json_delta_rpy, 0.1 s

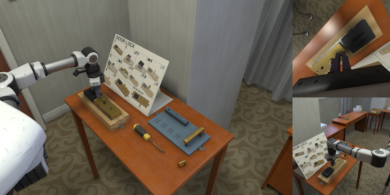R 762 174 101, 0 0 -100, 76 65 0, 8. Base. Camera 79 -504 865, 65 38 -65, 48 -88 -4

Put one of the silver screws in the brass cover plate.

{"arm": {"position": {"x": 0.9, "y": 0.5, "z": -3.9}, "rotation": {"roll": 0.4, "pitch": 0.2, "yaw": 1.6}, "grip": 0.00}}
